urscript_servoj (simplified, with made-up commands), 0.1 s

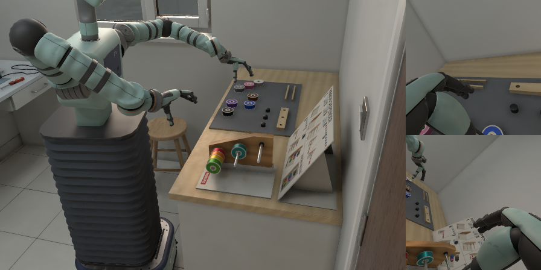R joints 8 137 -29 127 -113 -39 -121, 397 -302 340, 35 36 -87, 61 61 50, 81, tips 13 -10 103, 18 89 104, 3 90 105. L joints 52 77 -57 101 56 -61 115, 578 369 179, 30 -26 -92, -79 -61 -9, 81, tips 13 9 104, 18 -87 105, 3 -88 106. Torso joints 291. Base. Camera 594 -1346 875, -11 86 -51, 99 10 -5
right: servoj([0.1469, 2.3942, -0.5128, 2.2118, -1.9707, -0.6783, -2.1169])
right: rq_move(0)
right: set_thumb([0.013, -0.010, 0.103])
right: set_index([0.018, 0.089, 0.104])
right: set_middle([0.003, 0.090, 0.105])
left: servoj([0.9140, 1.3406, -1.0018, 1.7557, 0.9836, -1.0572, 2.0092])
left: rq_move(0)
left: set_thumb([0.013, 0.009, 0.104])
left: set_index([0.018, -0.087, 0.105])
left: set_middle([0.003, -0.088, 0.106])
set_torso([0.291])
set_base([0.000, 0.000, 0.0000])

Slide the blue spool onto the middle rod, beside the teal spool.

right: servoj([0.1466, 2.3944, -0.5120, 2.2123, -1.9705, -0.6769, -2.1176])
left: servoj([0.7613, 1.3073, -0.9568, 1.6567, 0.8014, -0.8135, 2.0933])
left: set_thumb([0.013, 0.010, 0.104])
left: set_index([0.018, -0.089, 0.105])
set_base([0.000, 0.000, 0.0006])
